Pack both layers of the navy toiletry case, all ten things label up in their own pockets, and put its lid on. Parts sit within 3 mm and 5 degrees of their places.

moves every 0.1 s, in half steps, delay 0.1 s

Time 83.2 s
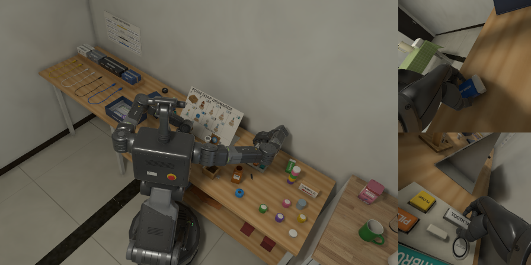C546 R628863573500600500420500559022t515521624i516572625m506543574r490541566l479539559e611796498 L477865559500600500595500530027t515483624i516426625m506456569r491460561l480461555e433790581

R511440487500522500500 L479448519502462498500e460468506
R521440477500542500500 L466450532502438496500m500500497r500499497l500500498e432470506
R532452470500560498500 L458458540502426496500e414478504
R536468464500572498500t500496500i500504500 L456468542504424496500m500500497r500499498l500499498e412486499
R540482462500578500500t500491500i500510500 L458474542504424496500e410490493
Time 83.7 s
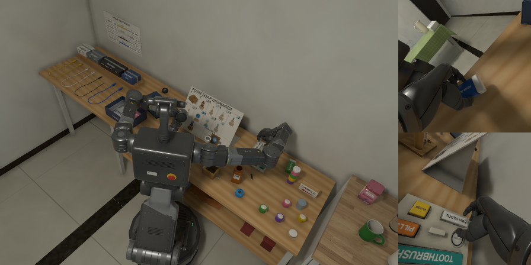C546 R632851569500600499438500578022t515521624i516572625m506543574r490541566l479539559e613789486 L472854565502600501578498563027t515483624i515426625m506456566r490459558l479461553e420784582

R540488462502578500500t500491500i500510500 L460476540504422496500e416490490
R542490462502578500500 L460478542504422498500m500499499r499499499l500499499e415490484
R540496462500576500500t500497500 L458482542506424498500e419492480
R540494464500576500500i499501500 L460482542506424498500e421490476
R540498464500578500500 L460484542506422500500e427492474
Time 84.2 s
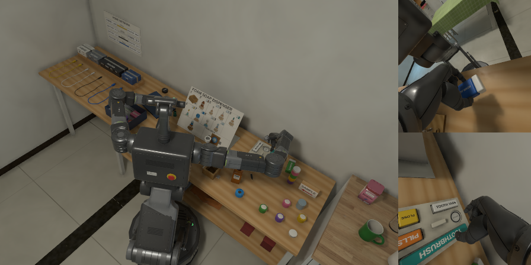C546 R644849558500600500509500600038t515511624i516583625m506543574r490541566l479539559e611780466 L460848578501600508512492599028t515483624i515426625m506455563r490458556l478459551e393781577

R540498464500580500500 L460484542506422500500e429492470
R540500464500578500500 L460484542506424500500e436488469
R540500464500578498500 L460486542506424502500
R542502464500578498500 L460488544504424502500
R542502464500578500500 L460488544504424502500
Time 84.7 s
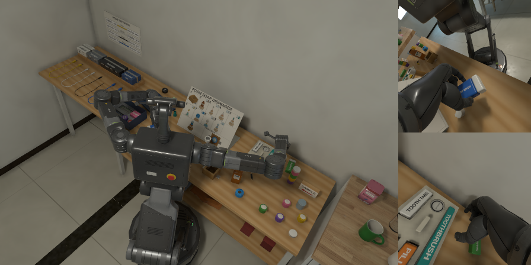C546 R655849549500600500571500570038t515510624i515584625m506543574r490541566l479539559e610776462 L450844589492599510445487583028t515483624i515426625m506455563r490458556l478459551e376779569

R542504464500578500500 L460488542504424504500e452488465
R542506464500580498500 L460488544504424504500e460482468
R542508466500580498500 L460488544504422504500e465484470
R542508464498578500500 L460488544502422506500e467486470
R540512466498576500500 L460490544502424506500e471488472
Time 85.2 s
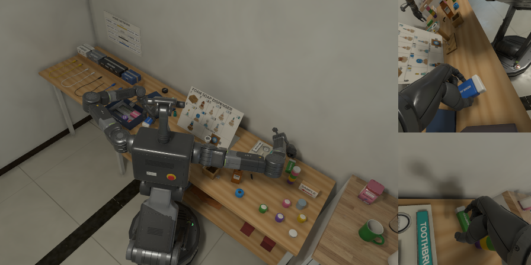C546 R665851540500600500599500515038t515510624i515584625m506543574r490541566l479539559e611779466 L440842599484599505408483535028t515483624i515426625m506455563r490458556l478459551e367777562

R538518466500576500500 L460488546502422506500e475486475
R534524470500566500500 L460488546500422506500e485484481
R521526479498544500500 L460490544500424504500e489484485
R511524489498524500500 L458490546500422504500e493480488
R502516496 L456492544498422504500
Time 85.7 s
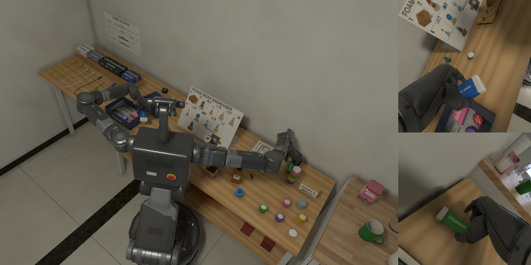C546 R675857532499600500590501456038t515510624i515584625m506543574r490541566l479539559e613788478 L429839612480598491410478462028t515483624i515426625m506455563r490458556l478459551e362772555

L460490542498428504500
L468490532498444504500
L479494521498462502500
L489496509
L496498504500494500500
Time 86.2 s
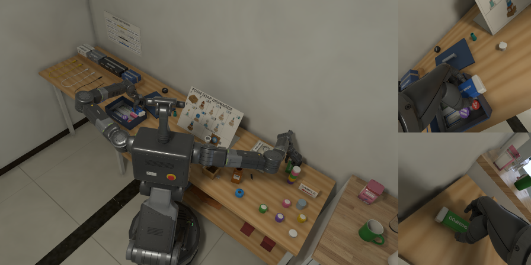C546 R675859532499600500589500454038t515510624i515584625m506543574r490541566l479539559e613788479 L421838620485597480440475424028t515483624i515426625m506455563r490458556l478459551e362770555

hold
hold
R496510500500502498500t500503500i500497500
R494522502502504498500t500505500i501496500
R494528502t500502500i500498500
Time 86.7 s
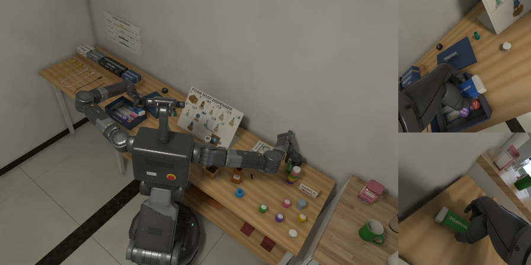C546 R675860532500600500589500453037t515511624i515583625m506543574r490541566l479539559e613789479 L421837620485597480441475423028t515483624i515426625m506455563r490458556l478459551e362770555

R496524500t500504500i500495500
R498514500i500495500
Rt500504500i500495500
Rt500504500i500495500
Rt500504500i500495500
